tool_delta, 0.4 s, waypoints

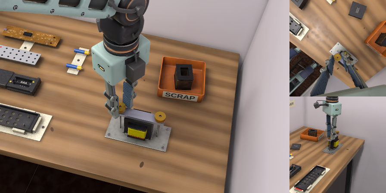R -18 625 458, 0 100 -1, 72 1 69, 29. Camera 727, 4 79 61, 100 -6 0

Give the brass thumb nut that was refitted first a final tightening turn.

R500500494500499500511
